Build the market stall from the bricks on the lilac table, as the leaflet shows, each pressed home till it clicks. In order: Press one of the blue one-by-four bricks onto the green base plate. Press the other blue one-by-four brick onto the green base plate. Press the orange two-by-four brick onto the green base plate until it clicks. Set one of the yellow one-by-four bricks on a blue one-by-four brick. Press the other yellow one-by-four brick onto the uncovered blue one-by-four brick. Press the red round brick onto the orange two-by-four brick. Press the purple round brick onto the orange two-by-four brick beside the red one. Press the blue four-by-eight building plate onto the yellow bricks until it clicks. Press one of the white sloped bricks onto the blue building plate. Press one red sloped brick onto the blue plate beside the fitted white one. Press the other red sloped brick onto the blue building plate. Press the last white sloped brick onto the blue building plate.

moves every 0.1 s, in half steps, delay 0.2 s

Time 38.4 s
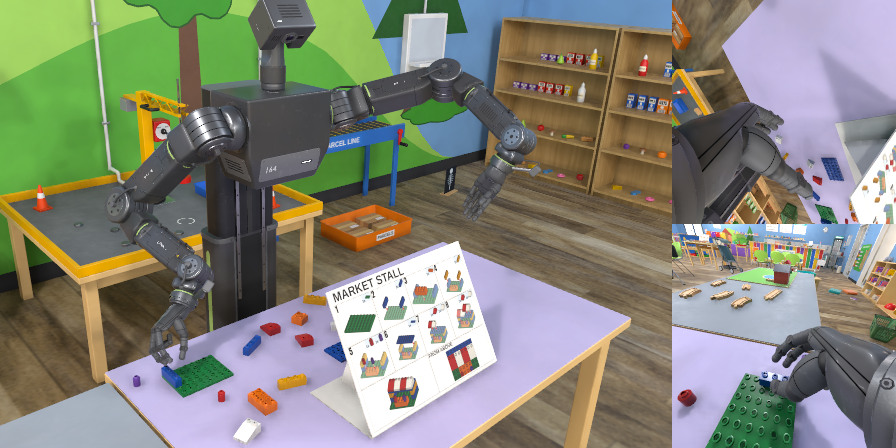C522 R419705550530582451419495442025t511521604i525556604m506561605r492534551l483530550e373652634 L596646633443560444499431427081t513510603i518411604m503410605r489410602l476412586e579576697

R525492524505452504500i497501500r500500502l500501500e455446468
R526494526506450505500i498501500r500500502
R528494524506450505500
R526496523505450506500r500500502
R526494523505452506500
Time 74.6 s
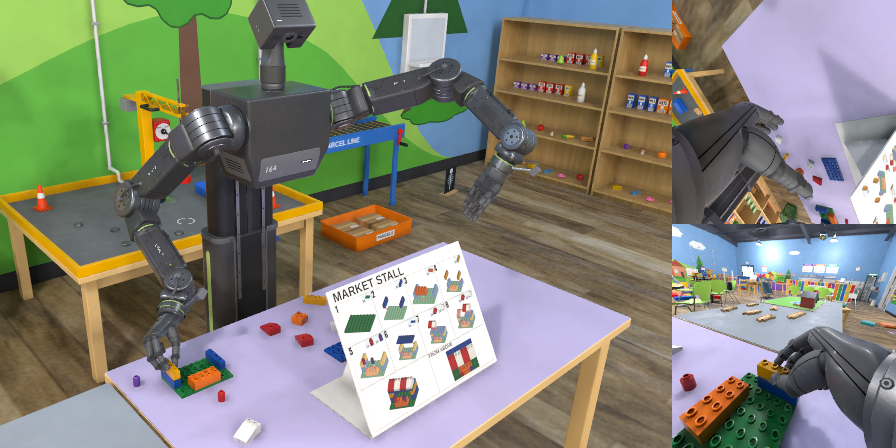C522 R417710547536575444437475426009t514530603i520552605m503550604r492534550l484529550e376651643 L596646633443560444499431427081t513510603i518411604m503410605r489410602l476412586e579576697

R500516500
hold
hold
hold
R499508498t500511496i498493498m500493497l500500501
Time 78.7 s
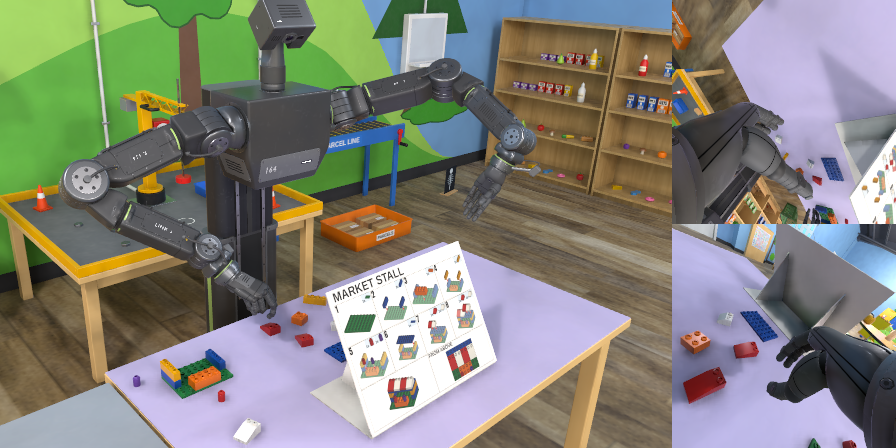C522 R464696584520597513594485468029t513518604i520561606m505560605r492534556l482532550e371617573 L596646632443560444499431427081t513510603i518411604m503410605r489410602l476412586e578576697

R533500553489450505500
R533502555488452504500
R533502555488452501500
R531502557488452501500
R529502558488452501500
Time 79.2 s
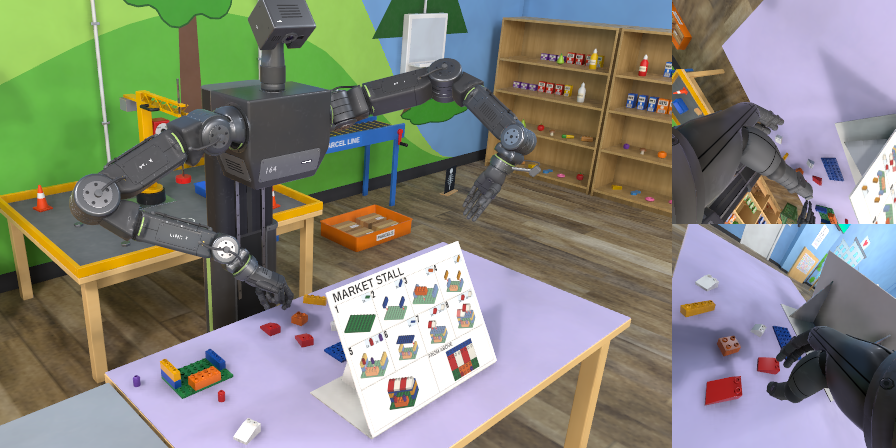C522 R471697594511599510599488502029t513518604i520561606m505560605r492534556l482532550e378624570 L596646632443560444499431427081t513510603i518411604m503410605r489410602l476412586e578576697

R528504559488452501500
R526504560487452499500
R523506560486452498500
R523506560486452498500
R523506560488452497500
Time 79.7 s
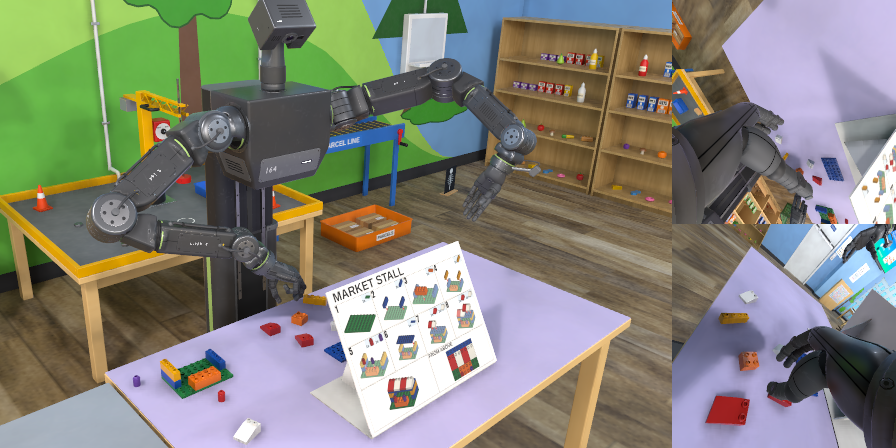C522 R477698605508600504593491536029t513518604i520561606m505560605r492534556l482532550e387634567 L596646632443560444499431427081t513510603i518411604m503410605r489410602l476412586e578576697

R525506561488452497500
R525506561488452497500
R523504560488452494500
R523504560488454494500
R521506559490454493500
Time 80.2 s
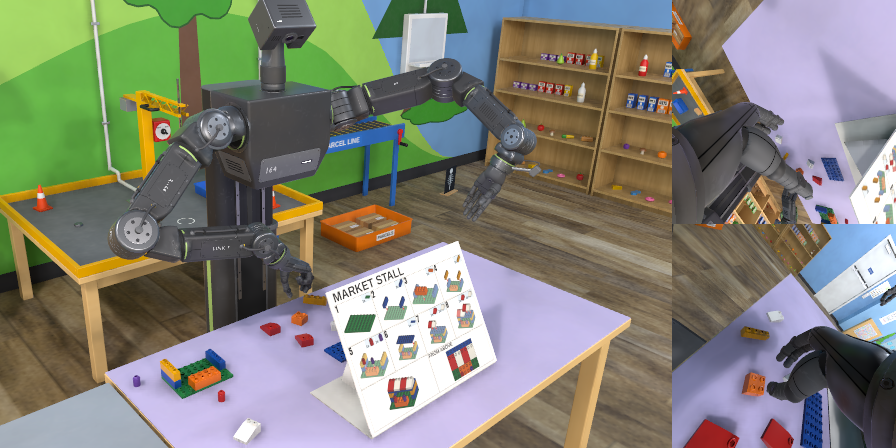C522 R482699617510599498575494566029t513518604i520561606m505560605r492534556l482532550e398643567 L596646632443560444499431427081t513510603i518411604m503410605r489410602l476412586e578576697

R521506559490454493500
R521506559491454491500
R522506558490454490500
R522508558490454490500
R521516556493456490500
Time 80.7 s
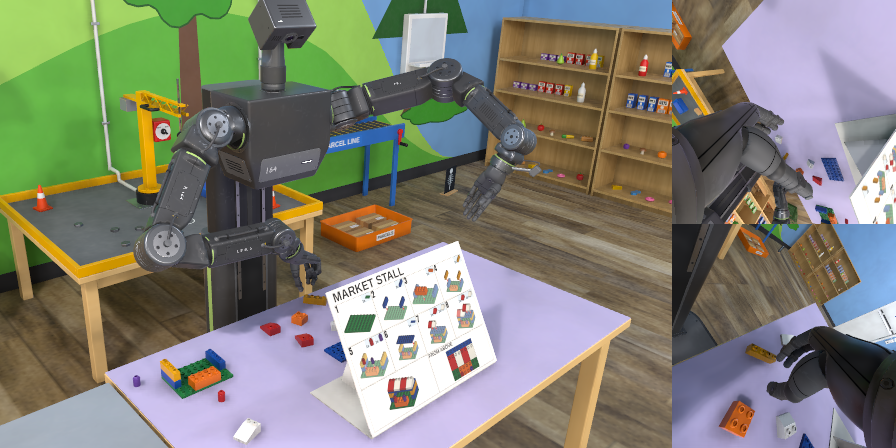C522 R488701629516599494549497587029t513518604i520561606m505560605r492534556l482532550e412650567 L596646633443560444499431427081t513510603i518411604m503410605r489410602l476412586e578576697

R519528550493460490500
R513538535495472494500
R507544520
R501534509
R498518504
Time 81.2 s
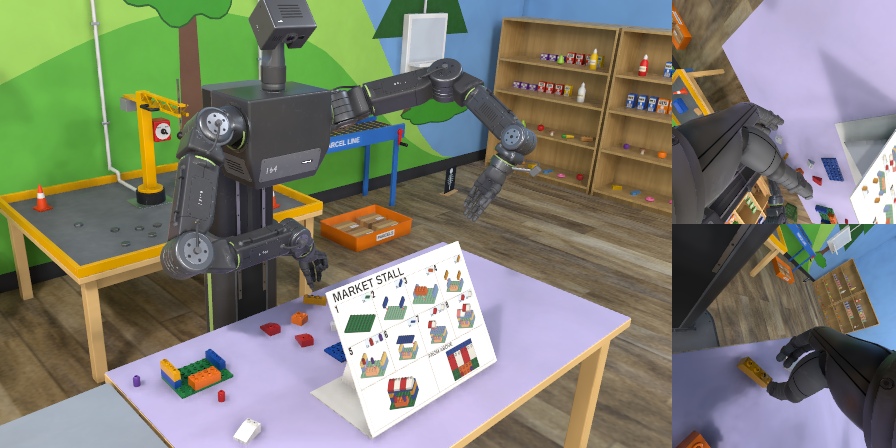C522 R493705640524597495521500598029t513518604i520561606m505560605r492534556l482532550e425654569 L596646633443560444499431427081t513510603i518411604m503410605r489410602l476412586e578576697

hold
hold
hold
R497516500
R497532500500498500500
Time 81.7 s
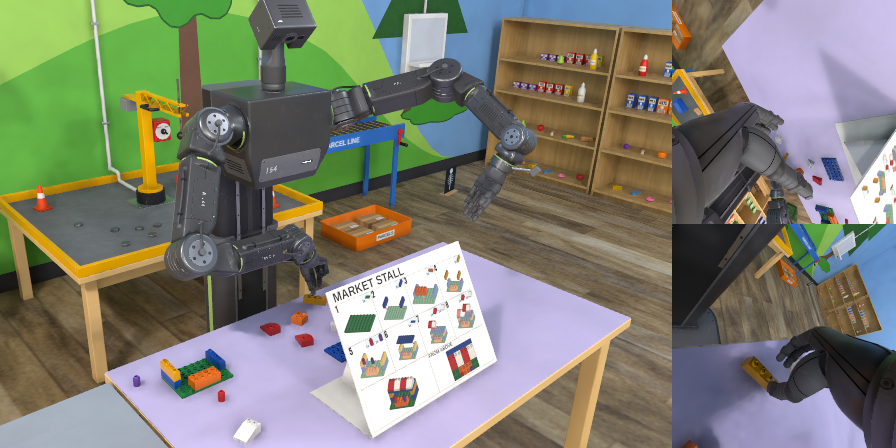C522 R493709641525597495519500598029t513518604i520561606m505560605r492534556l482532550e426656571 L596646633443560444499431427081t513510603i518411604m503410605r489410602l476412586e578576697

R497542500
R497540500
R497526500
R497514500
R498504501500500497500
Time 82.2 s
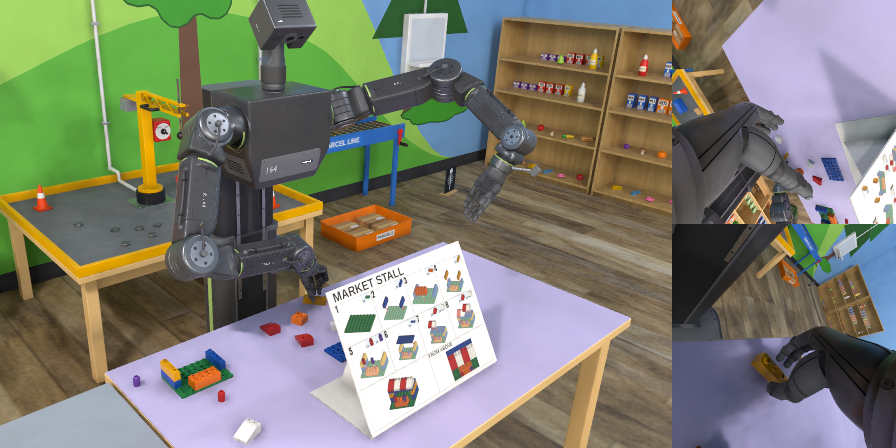C522 R493716641525597495518500598029t513518604i520561606m505560605r492534556l482532550e426657572 L596646633443560444499431427081t513510603i518411604m503410605r489410602l476412586e578576697

hold
hold
hold
Rt500505500i500493500m500495500
Rt500511500i500488500m500489500
Rt500511498i499494499m500495499r500500499
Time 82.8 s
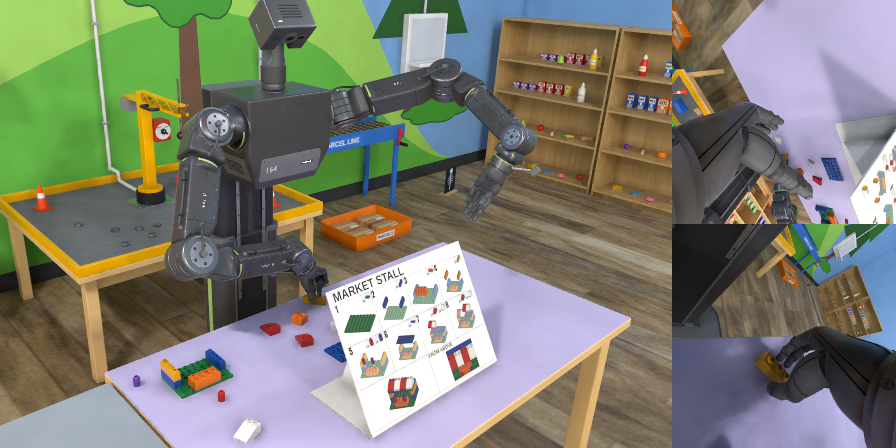C522 R493717641526597495518500598029t513518604i520561606m505560605r492534556l482532550e426657572 L596646633443560444499431427081t513510603i518411604m503410605r489410602l476412586e578576697

Rt499500500i500497499m500499500r500499500
Rt500502499i500496499m500498499
Rt502518493i499487496m500489496r500500499l500501499
Rt505535482i497480492m499482491r500500497l501500498
Rt506540475i496478489m499480489l501500498
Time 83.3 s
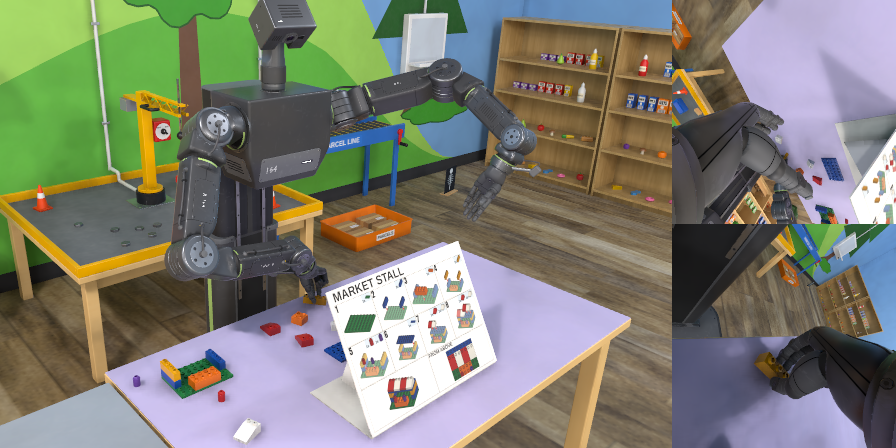C522 R493717641526597495518500598015t513525604i520552605m505554605r492533556l482532550e426657572 L596646633443560444499431427081t513510603i518411604m503410605r489410602l476412586e578576697

Rt506539476i494479490r500500497l501500498
Rt507540475l500500498
Rt507539476r500500498l500500498
Rt506536478m500482490r500500498l500500498
Rt505533482i496481491m500484492r500500498
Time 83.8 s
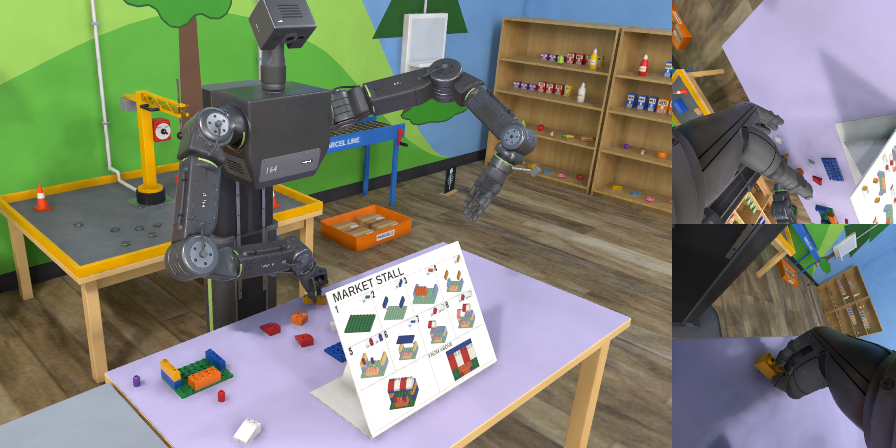C522 R493717641526597495518500598009t512528603i520550605m504551604r492534552l483533547e426657572 L596646633443560444499431427081t513510603i518411604m503410605r489410602l476412586e578576697

Rt505529485i496483492m500486493r500500498l500501498
Rt504528487i497484493r500500498l502498504
Rl502498504
Rm500487494l502498504
Rl502498503
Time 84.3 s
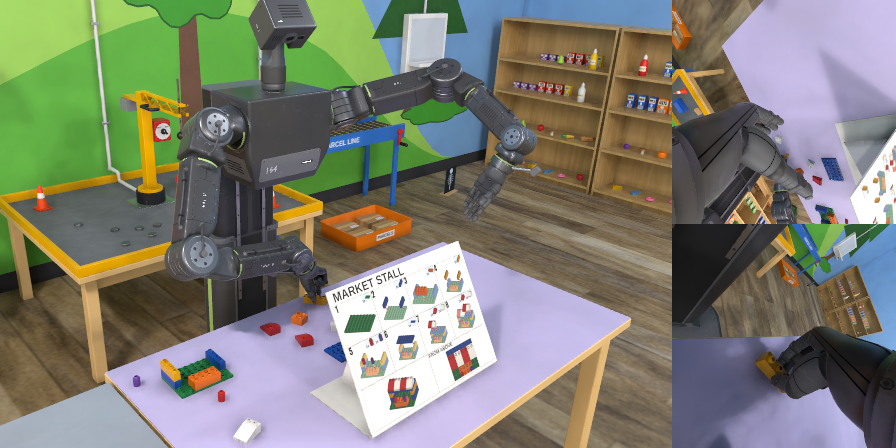C522 R493717641526597495518500598010t513528604i519550605m504550604r492533549l483532547e426657572 L596646633443560444499431427081t513510603i518411604m503410605r489410602l476412586e578576697

hold
Rm499486493
hold
hold
hold
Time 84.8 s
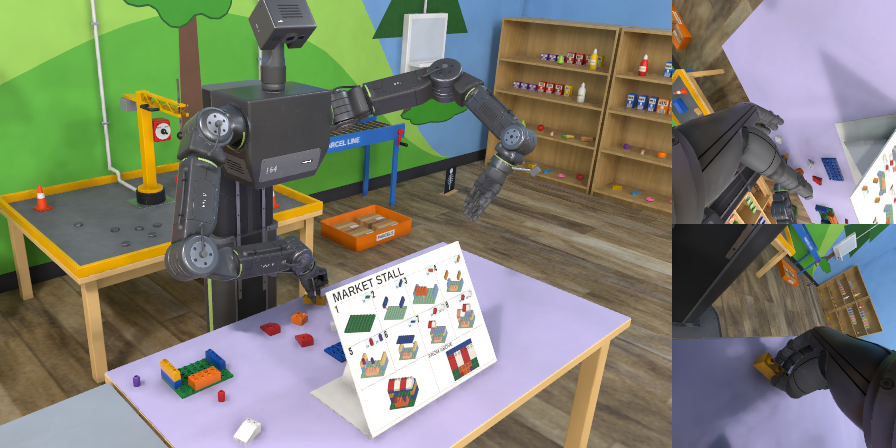C522 R493717641526597495518500598010t513528604i521549605m506551605r492533549l485529550e426657572 L596646633443560444499431427081t513510603i518411604m503410605r489410602l476412586e578576697

hold
R497474500
R495448496500502500500
R482430478500506500500
R467428457500512500500
R448444431502520499500
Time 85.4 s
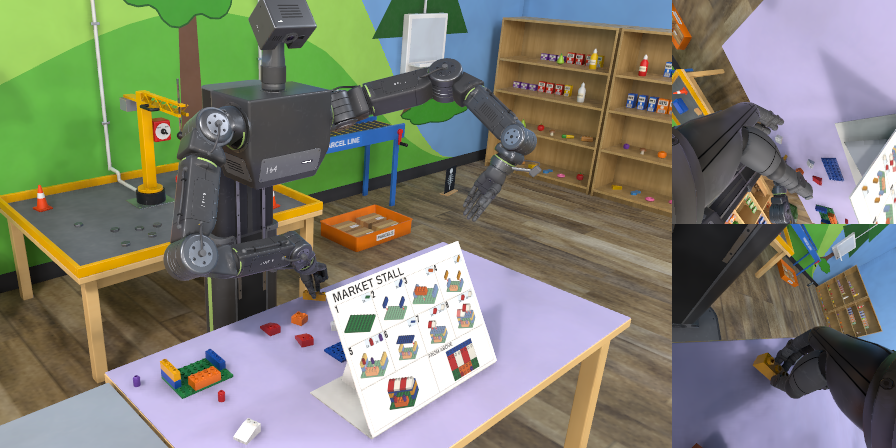C522 R493712640526597495519500598010t513528604i521549605m506551605r492533549l485529550e425656571 L596646633443560444499431427081t513510603i518411604m503410605r489410602l476412586e578576697

R434462409502526499500
R422478396502528499500
R419484391502530499500
R418488389502532499500
R418490389500532500500
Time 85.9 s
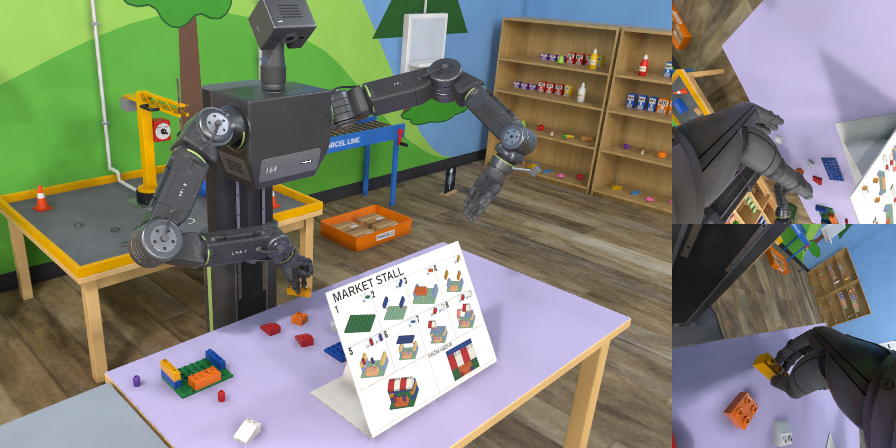C522 R481703624525596492533499594010t513528604i521549605m506551605r492533549l485529550e409645564 L596646632442560444499431427081t513510603i518411604m503410605r489410602l476412586e578576697

R419490388500532500500
R419492388500532500500
R419494388499532498500
R419498388499532498500
R421500387499532498500
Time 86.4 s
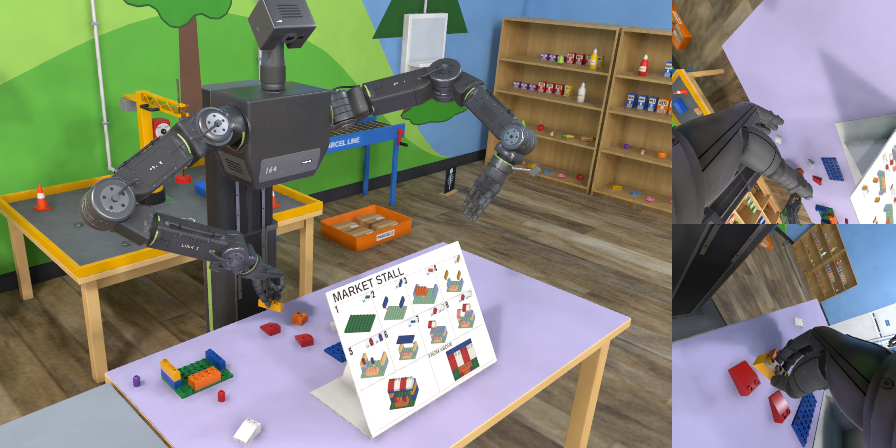C522 R465700602523597488553498585010t513528604i521549605m506551605r492533549l485529550e387623562 L596646632443560444499431427081t513510603i518411604m503410605r489410602l476412586e578576697

R421502387499532498500
R421502387499532498500
R420504390499532498500
R426512398499530498500
R436524411499526498500
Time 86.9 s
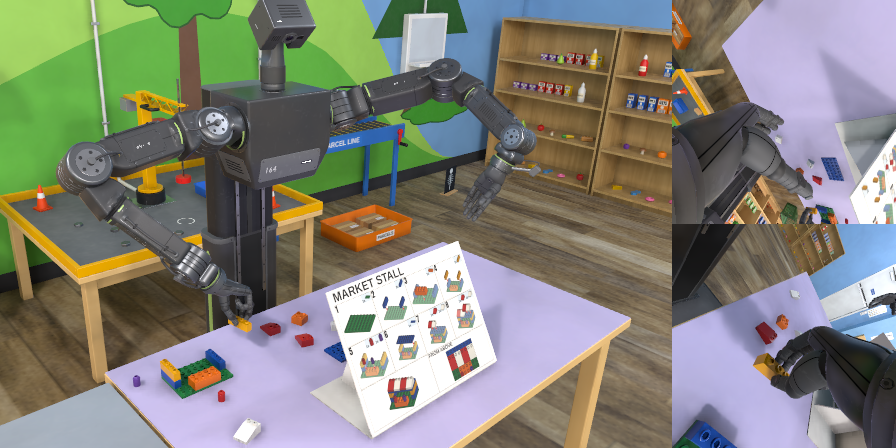C522 R448701579521596484570497571010t512528604i521549605m506551605r492533549l485529550e375606567 L596646632443560444499431427081t513510603i518411604m503410605r489410602l476412586e578576697

R457536440499518498500
R477542468
R490532490
hold
hold
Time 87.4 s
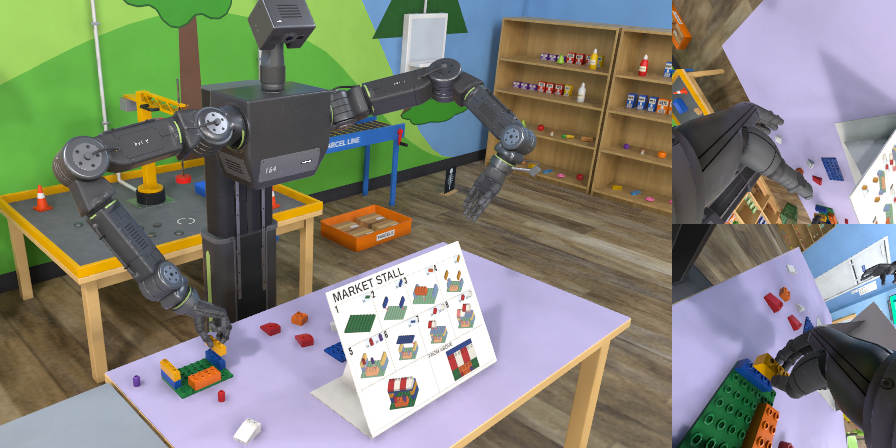C522 R438707564519596481580496560010t512528604i521549605m506551605r492533549l485529550e373603568 L595646632443560444499431427081t513510603i518411604m503410605r489410602l476412586e578576697

hold
hold
hold
R500502503502504499500
R498504504502506496500
R498506504
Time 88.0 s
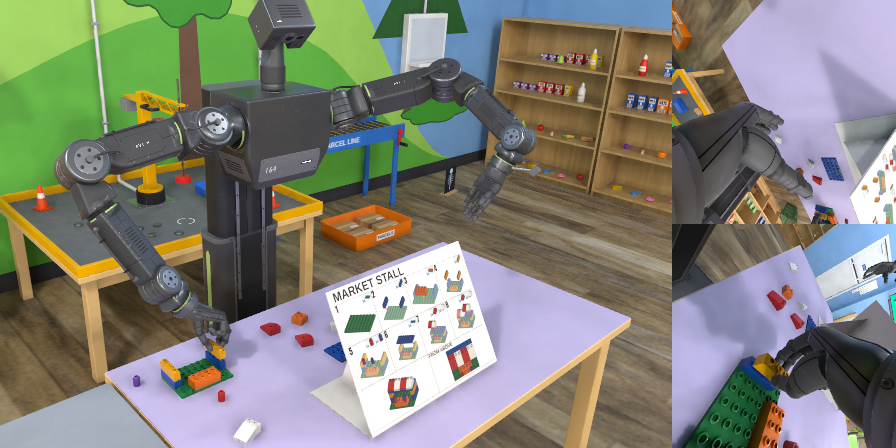C522 R438708564519596480580496560010t512528604i521549605m506551605r492533549l485529550e374604568 L596646632443560444499431427081t513510603i518411604m503410605r489410602l476412586e578576697

R498506504
R500506503500502500500
R500506503
R498506501
R498506501
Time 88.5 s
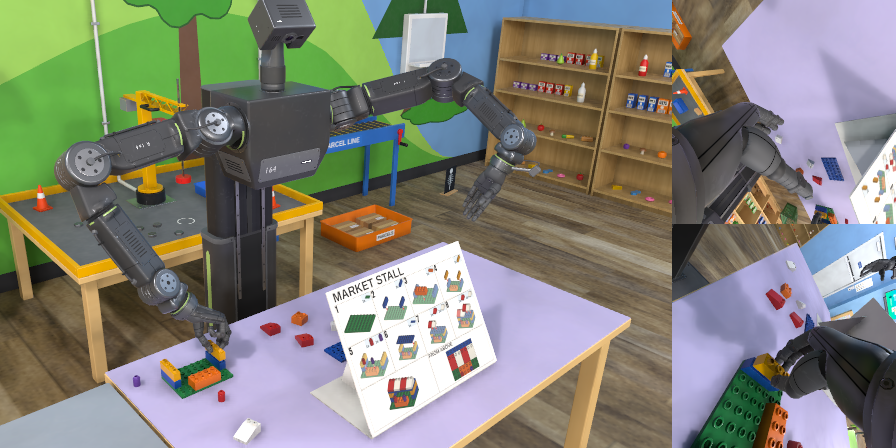C522 R438709565520596481581495558010t512528604i521549605m506551605r492533549l485529550e374605568 L595646632443560444499431427081t513510603i518411604m503410605r489410602l476412586e578576697

R498508501
R498510501
R498512501
R497516500
R497516500
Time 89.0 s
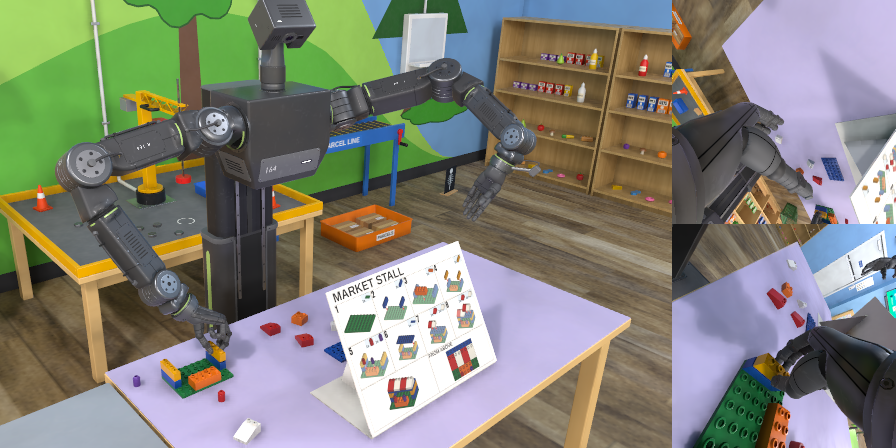C522 R438710565520596481581495558009t512528604i521549605m506551605r492533549l485529550e374606567 L596646633443560444499431427081t513510603i518411604m503410605r489410602l476412586e579576697

R498514501
R498514501
hold
hold
hold
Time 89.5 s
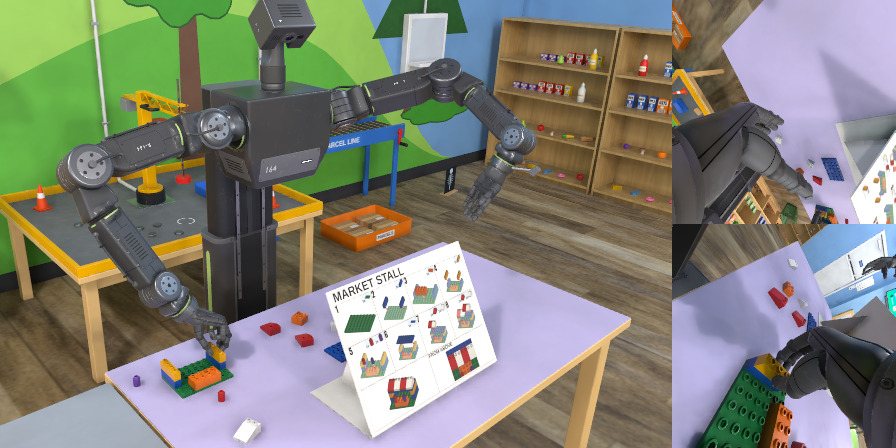C522 R438711565520596481582495558009t511528604i521549605m506550604r492533549l485529550e375607567 L596646633443560444499431427081t513510603i518411604m503410605r489410602l476412586e579576697

hold
hold
R497508500t502515495i498492497m499493497l499500500
R497504500t500501500i500499500m500499500l500501500
R497500500t500499500i500501500m500501500l501500500
R497494500t500499500i500502500m500501500l501500500
